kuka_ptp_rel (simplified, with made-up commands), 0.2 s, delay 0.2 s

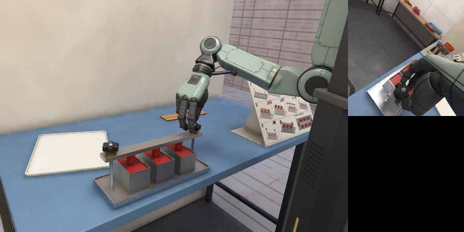R joints -48 -5 111 39 -103 -80, 200 322 147, -1 1 -100, -75 66 1, 26, tips 10 35 147, 32 84 150, 7 77 151, -13 51 68. Torso joints 810. Base. Camera -562 523 448, 93 -17 -33, -16 -99 6

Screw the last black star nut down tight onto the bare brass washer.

PTP_REL {A1 0.01, A2 -0.04, A3 0.06, A4 0.01, A5 -0.01, A6 -0.01}
GRIP(40.6)
SET_thumb({thumb_x 5.1, thumb_y -8.8, thumb_z 1.3})
SET_index({index_x -0.5, index_y 8.5, index_z 0.6})
SET_middle({middle_x 1.0, middle_y 11.7, middle_z -0.7})
SET_ring({ring_x 0.0, ring_y -1.6, ring_z 5.3})
